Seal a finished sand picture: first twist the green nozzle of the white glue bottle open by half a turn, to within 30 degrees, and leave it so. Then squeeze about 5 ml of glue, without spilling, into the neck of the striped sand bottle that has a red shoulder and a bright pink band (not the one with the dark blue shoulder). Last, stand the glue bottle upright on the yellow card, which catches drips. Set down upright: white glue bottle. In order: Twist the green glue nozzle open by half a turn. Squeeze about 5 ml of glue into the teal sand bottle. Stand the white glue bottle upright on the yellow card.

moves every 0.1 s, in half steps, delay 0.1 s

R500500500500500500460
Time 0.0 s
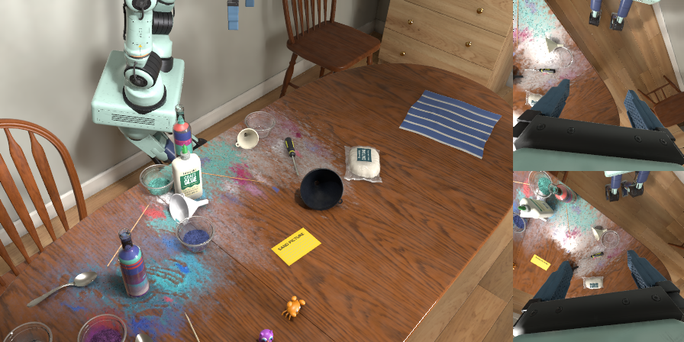C543 R486672591500600500498500600094e421650588 L497683651500600500498500600094e443654694

R494508485500506500460
R481518462500514500460
R470528439500532500478
R464534426500554500500
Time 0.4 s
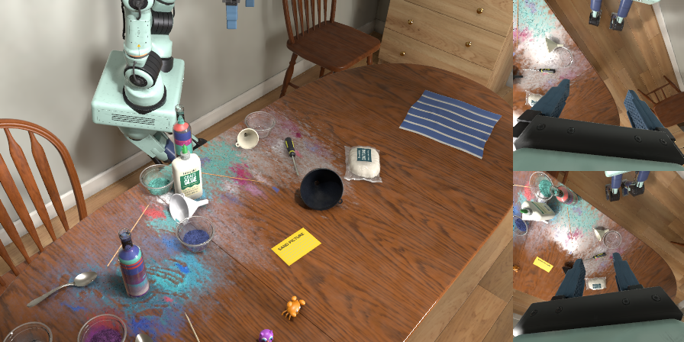C543 R485674587500600500503500600036e419650588 L497683652500600500498500600094e443654694

R462538420500572500500
R462538420500584500500
R462538420500588500500
R461538418500588500500
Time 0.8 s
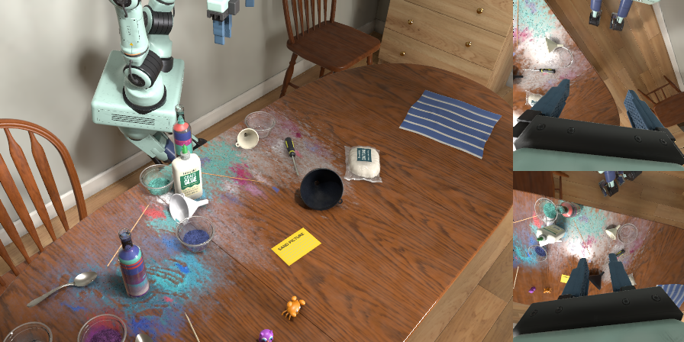C543 R478680574500600500543500590036e411649590 L497683652500600500498500600094e443654694

R461538418500588500500
R461538418500588500500
R462538420498588501500
R461538421498588501500
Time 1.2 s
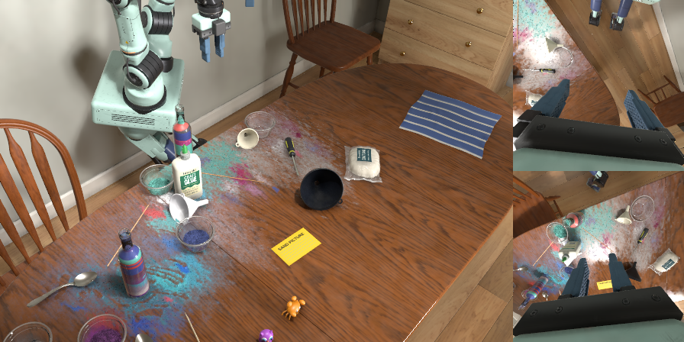C543 R472687560500600501583500556036e407648592 L497683651500600500498500600094e443654694

R461538421498588501500
R462538420500588500500
R463540422500588500500
R463544422500588500500
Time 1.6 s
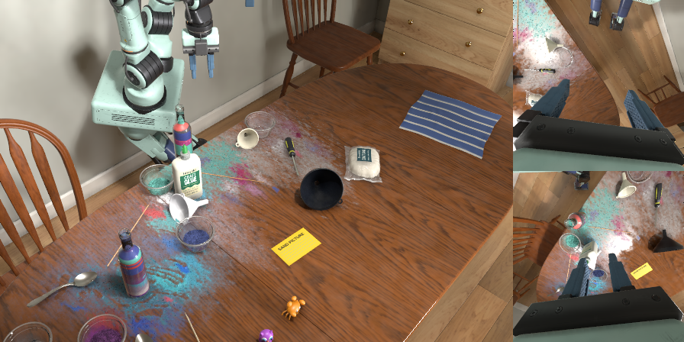C543 R465693547500600501600500507036e407648593 L497683652500600500498500600094e443654694

R463550425498588501500
R465554428498590501500
R467558432498590501500
R471564436500588500500
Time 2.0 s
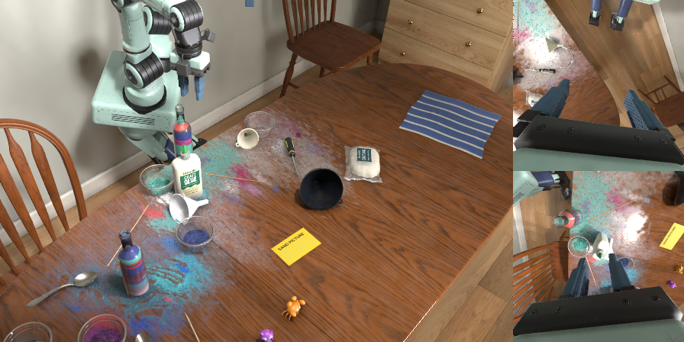C543 R459702534500600500590501456036e411648592 L497683651500600500498500600094e443654694

R472574442499584498500
R476586449499580498500
R481588462497562499500
R489586476498538501500
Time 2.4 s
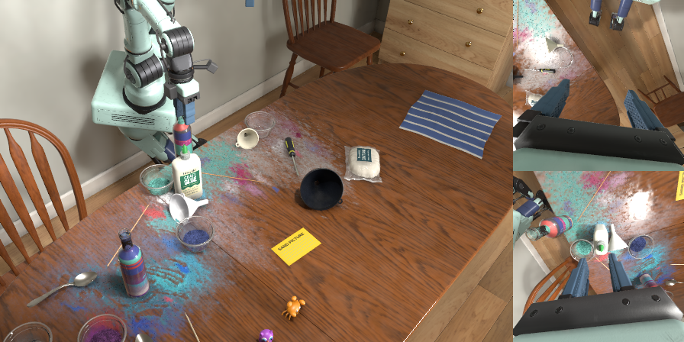C543 R454715524500600500558500418036e415649588 L497683651500600500498500600094e443654694

R496564489500518500500
R498536497500506500500
R499512498
hold
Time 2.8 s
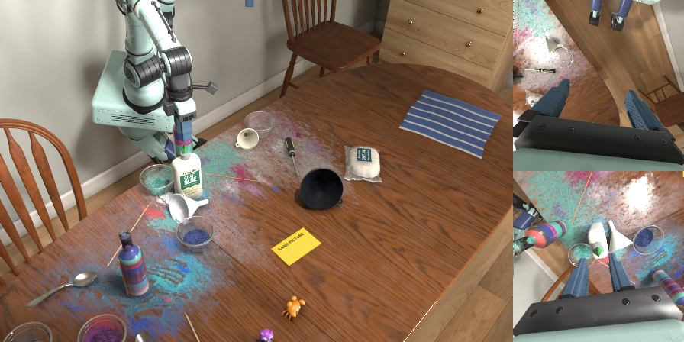C543 R453725522500600500547500412036e417651586 L497683651500600500498500600094e443654694

hold
R500504500500498500496
R501520502
R503540505500498500500
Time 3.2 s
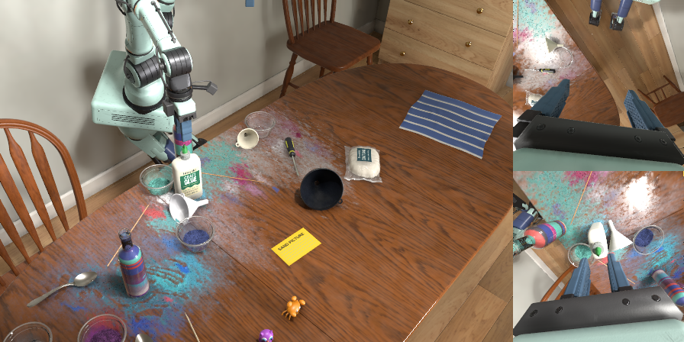C543 R453725522500600500548500412032e417651586 L497683651500600500498500600094e443654694

R503558505500498500500
R502564503
R501556502
R501540502500500500496
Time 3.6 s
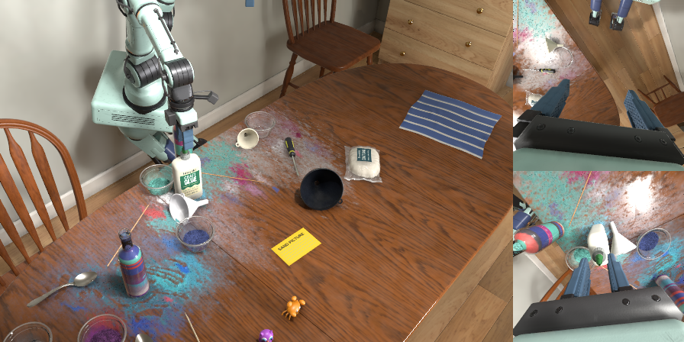C543 R454735523500600500549500413032e419651585 L497683651500600500498500600094e443654694

R500524500
R500510500500500500496
hold
R500500500500500500496
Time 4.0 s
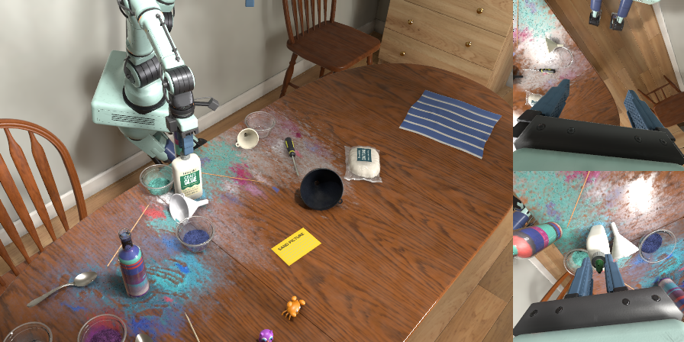C543 R454739523500600500549500413024e420652583 L497683651500600500498500600094e443654694

hold
R500500500500500500496
hold
R500500500500500500496
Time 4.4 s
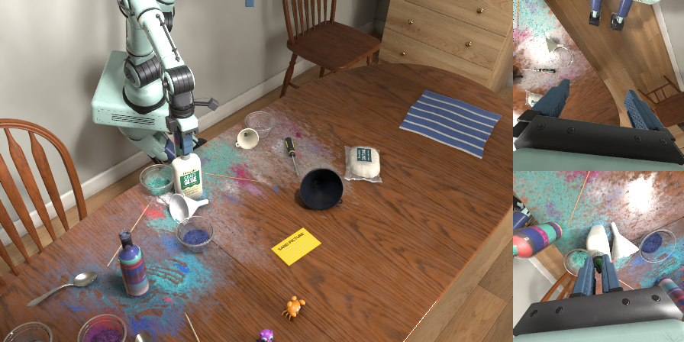C543 R454739523500600500549500413016e420652583 L497683651500600500498500600094e443654694

hold
R500500500500500500497
hold
R500500500500496500497
R500502500500476500500
R500506500500450500500
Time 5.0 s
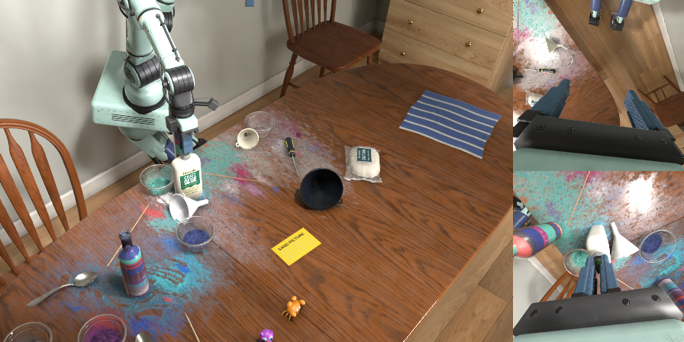C543 R454739523500600500550500413012e420652583 L497683651500600500498500600094e443654694

R500506500500412500500
R500506500500380500500
R502506499500360500500
R502506499500354500500
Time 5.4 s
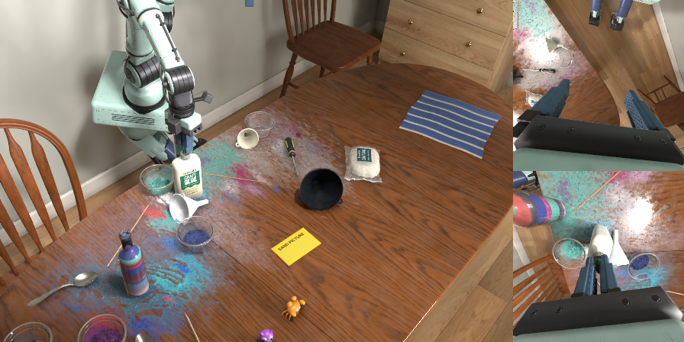C543 R453739523500600500586500450012e420652583 L497683652500600500498500600094e443654694

R503506501500352500500
R501506502500350500500
R503506501500350500500
R503508501502350499500
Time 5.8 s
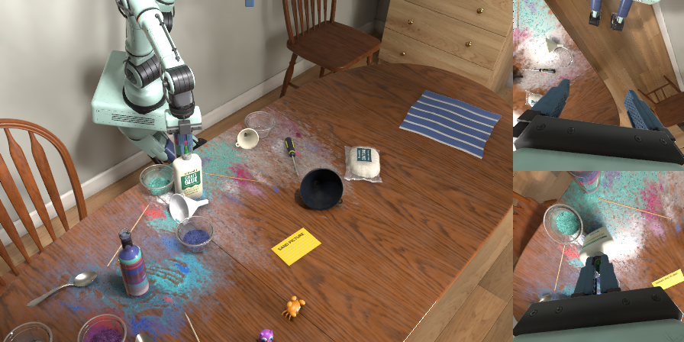C543 R453739523500600499594501533012e419652583 L497683652500600500498500600094e443654694

R503508501502350499500
R503508501501350502500
R501508502500350500500
R501508502500352500500
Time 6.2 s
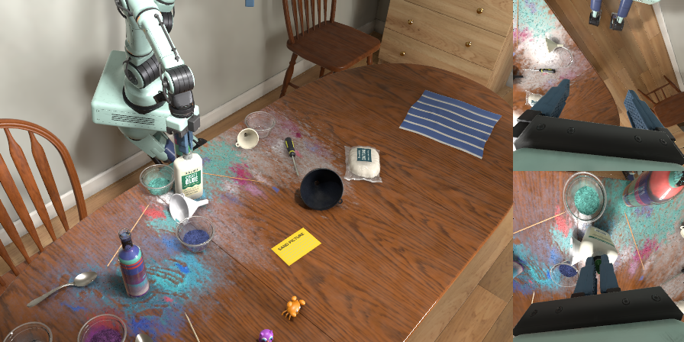C543 R454739523500600499535501594012e418652583 L497683652500600500498500600094e443654694

R500508500500364500500
R503508501501382502500
R503508501501422502500
hold
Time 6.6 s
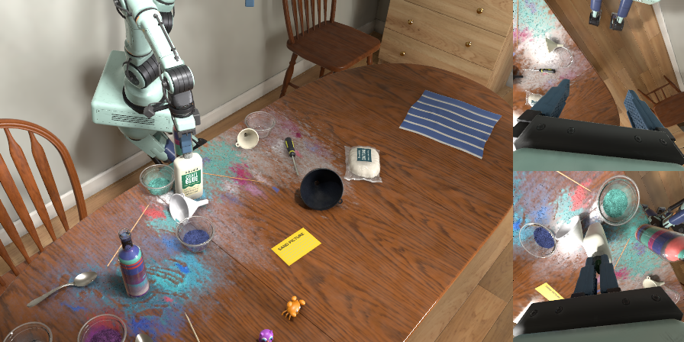C543 R454739523500600500461500592012e418652583 L497683652500600500498500600094e443654694

R500508500500486500500
hold
R501508502
hold
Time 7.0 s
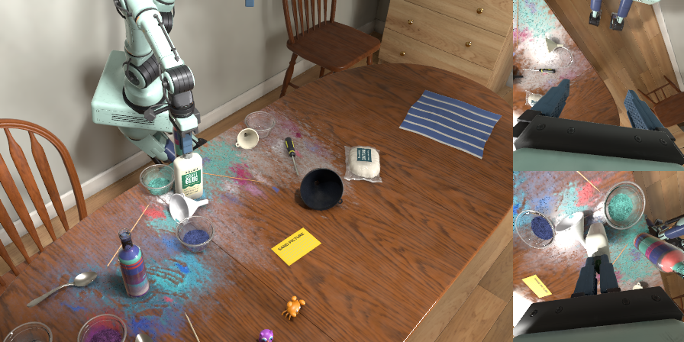C543 R453739523500600500451500587012e418652582 L497683652500600500498500600094e443654694

R502500499
hold
hold
R500500500
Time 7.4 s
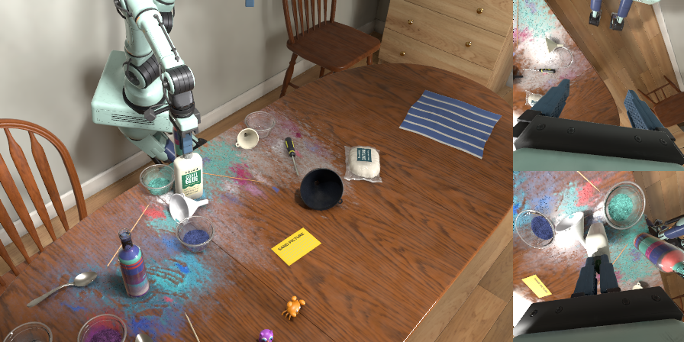C543 R454739523500600500451500587012e418652582 L497683651500600500498500600094e443654694

hold
R500500500500500500540
R500500500500500500540
R500500500500500500540
R500500500500500500524
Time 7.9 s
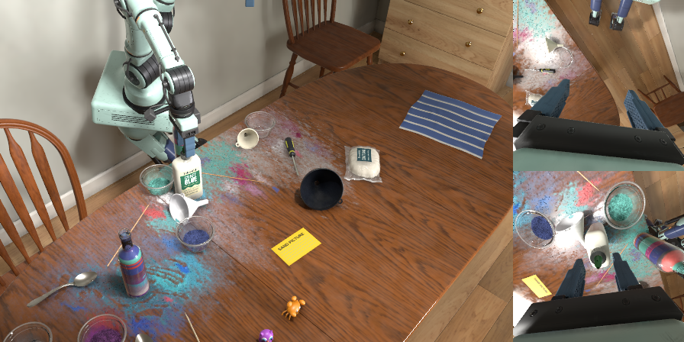C543 R454739523500600500451500587052e418652582 L497683651500600500498500600094e443654694

hold
hold
R504504503498500501500
R515514510497500506500
R526524518493500516500
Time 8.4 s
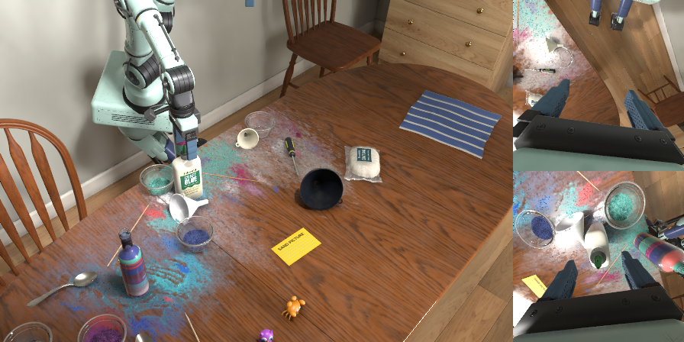C543 R454739523500600500451500587076e418652582 L497683651500600500498500600094e443654694

R529528518484500532500
R523528512474500544500
R516528507467500555500
R509530504464500559500
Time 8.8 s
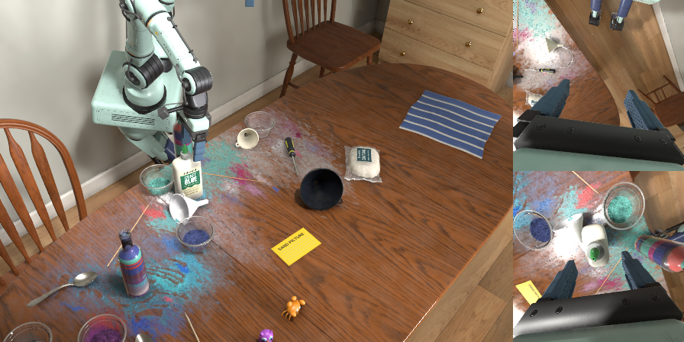C543 R458743525485598492451499587076e422653581 L497683651500600500498500600094e443654694

R503532501463500562500
R496532497462500563500
R492530493462500563500
R486530492463500564500
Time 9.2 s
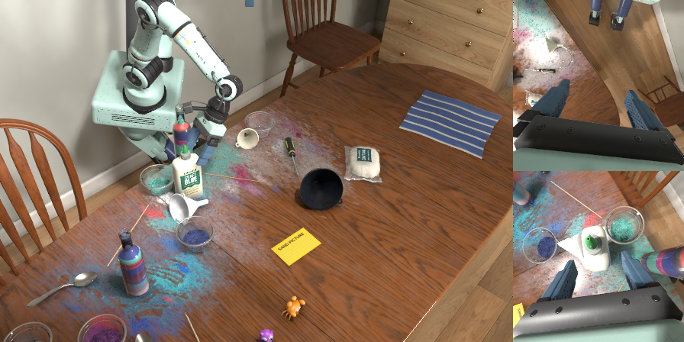C543 R458748526451583473451500587076e435658577 L497683651500600500498500600094e443654694

R482528487464500563500
R476526486464500563500
R473520485463498562500
R471518484466498558500
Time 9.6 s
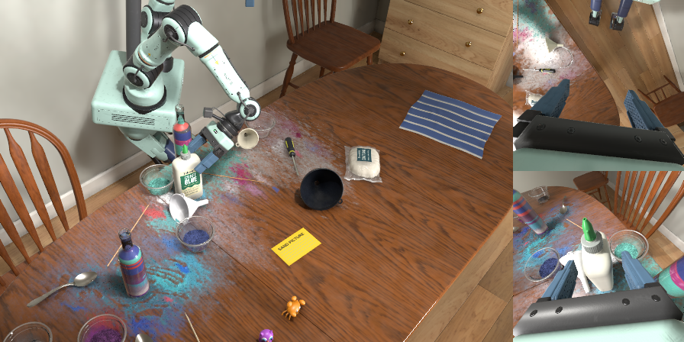C543 R455753524425552459451500587076e453670574 L497683651500600500498500600094e443654694

R467518482471498551500
R463518479477500538500
R463518479488500523500
R470516483
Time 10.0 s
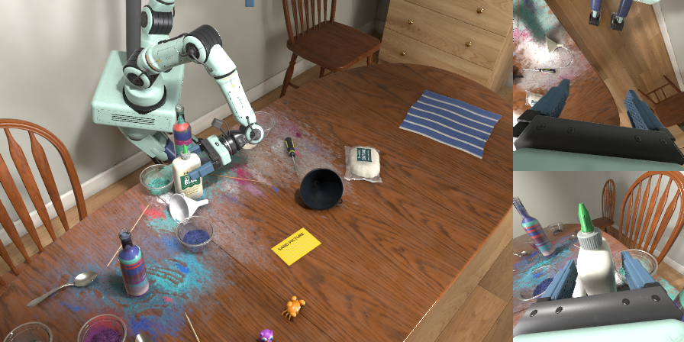C543 R450756521415519451451500587076e465683573 L497683651500600500498500600094e443654694

R481510490499500503500
hold
R497502499
hold
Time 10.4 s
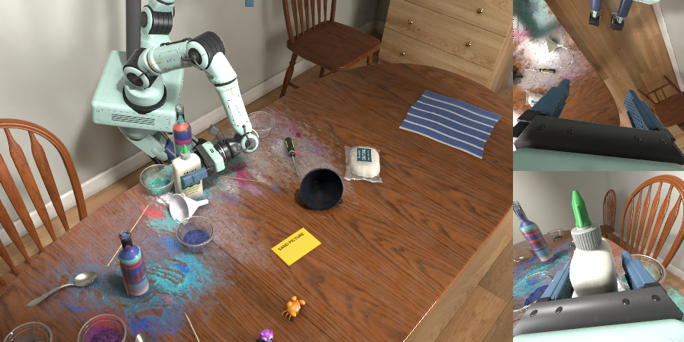C543 R446758519414514451451500587076e466686572 L497683651500600500498500600094e443654694

hold
R500500500500500500472
hold
hold
hold
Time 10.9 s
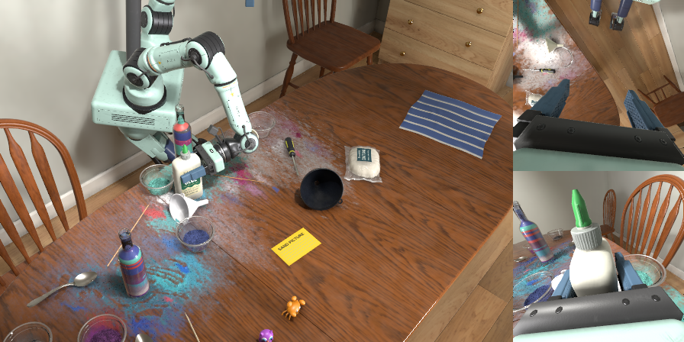C543 R446758519414514451451500587050e466686572 L497683651500600500498500600094e443654694

R500498500
R500486500500500500496
R500470500
R500446500
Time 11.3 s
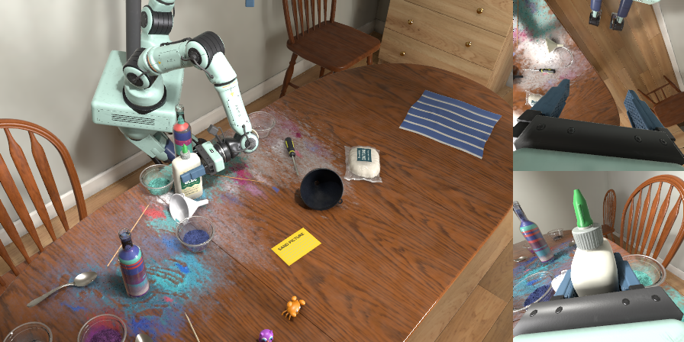C543 R446758519414514451451500587050e466686572 L497683651500600500498500600094e443654694

R500428500494500497500
R500416500483500489500
R500412500470500483500
R500414500461500478500
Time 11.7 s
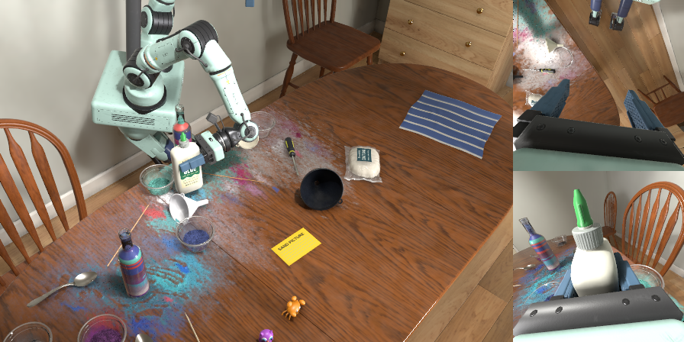C543 R446746519414514450451506587050e461678574 L497683651500600500498500600094e443654694

R500420500461500478500
R502430499468500484500
R500442500477500488500
R500464500
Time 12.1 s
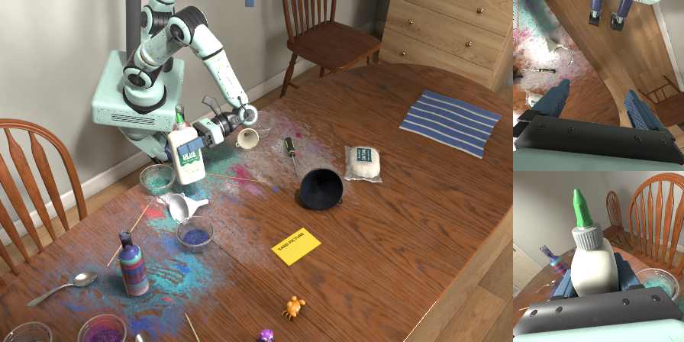C543 R446733519416513447453530583050e454670577 L497683651500600500498500600094e443654694

R500482500
hold
hold
R502498499497502499500
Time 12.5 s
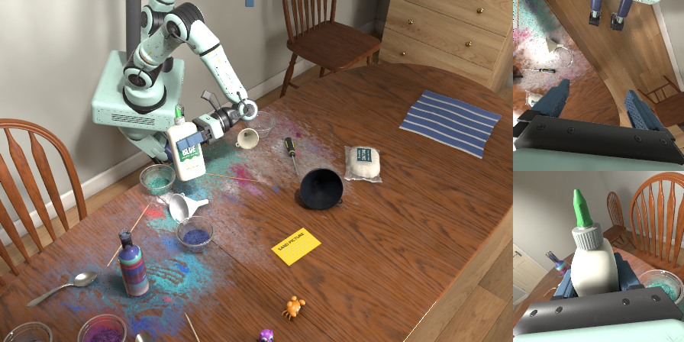C543 R446730518416513447453534582050e452667577 L497683651500600500498500600094e443654694

R510500497490500494500
R519504494479500487500
R533512493466500480500
R544516496456500474500
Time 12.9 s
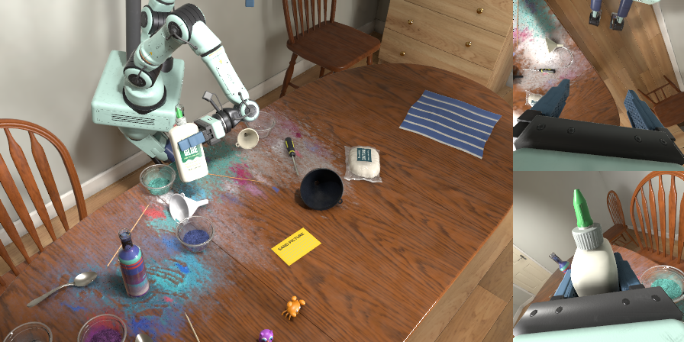C543 R448730518417513446455542579050e453668577 L497683651500600500498500600094e443654694

R545516507449500469500
R540512519443498468500
R526500534442498466500
R513488543439500465500
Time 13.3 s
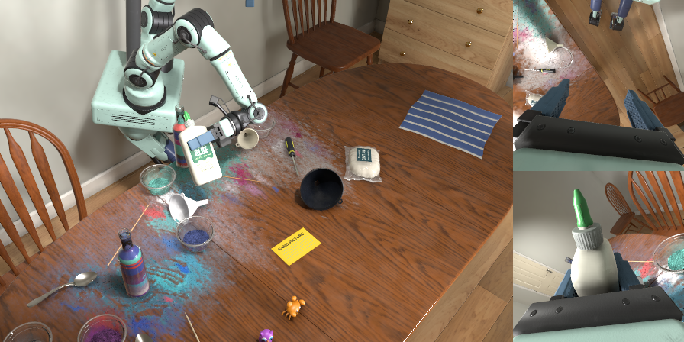C543 R455733519419510442465570562050e458672579 L497683651500600500498500600094e443654694

R497474552441500464500
R485462556438502463500
R477452557438500463500
R473446554438502463500
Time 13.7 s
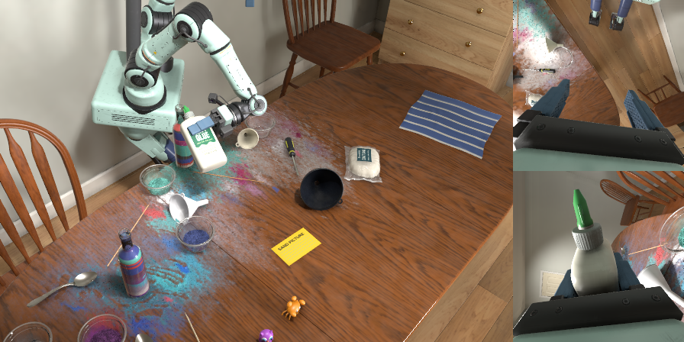C543 R455729528421505439481593532050e458669582 L497683651500600500498500600094e443654694

R476444543439500465500
R481444531439502465500
R488446520439500465500
R492448514439502465500
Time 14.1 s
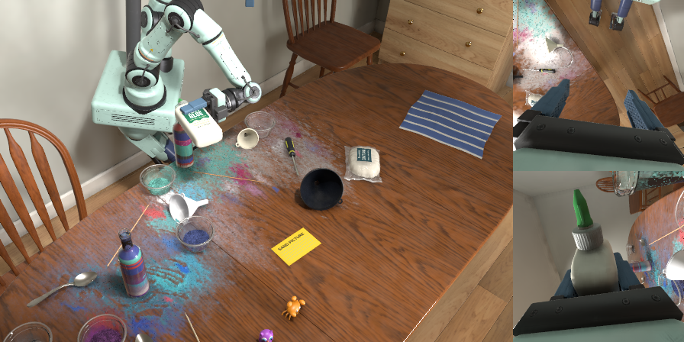C543 R451719535421500439502600497050e451663585 L497683651500600500498500600094e443654694

R492452514439500465500
R489456517439500465500e486484517
R488460523439500465500e491484530
R485462527439500465500e496482541
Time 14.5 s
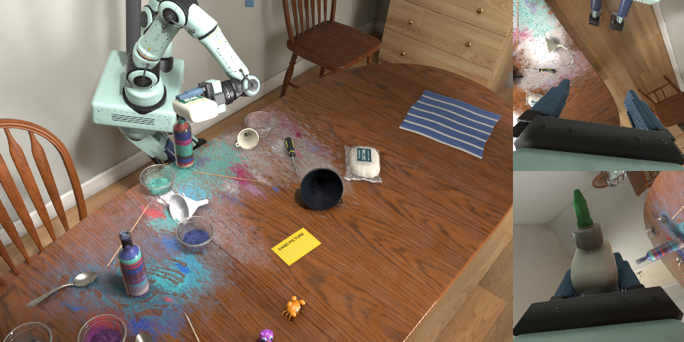C543 R449712537420494440521590462050e448660586 L497683651500600500498500600094e443654694

R484466529443500468500e494484542
R483470530449500469500e495486540
R485476527459500475500e496488534
R488482523467500482500e497492527
